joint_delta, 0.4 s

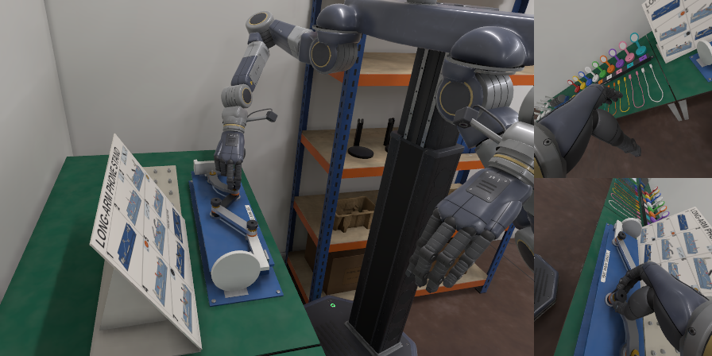R joints 77 91 -124 115 -84 25 149, 363 -213 98, -1 0 -100, 55 84 -1, 21, tips 15 28 124, 24 63 125, 6 65 125, -10 43 56, -22 42 51. L joints 90 49 -41 123 65 -110 -1, 338 398 279, 0 0 -100, -100 0 0, 96, tips 15 12 123, 21 -106 124, 4 -106 125, -13 -107 122, -28 -104 102. Torso joints 618. Base. Camera 781 628 613, -47 -75 -47, -87 50 6

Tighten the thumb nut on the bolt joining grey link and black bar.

R471408606384671767099510t500495500i500507500m500506500r500500501l500499502 L500500500500500500499500 B500500500
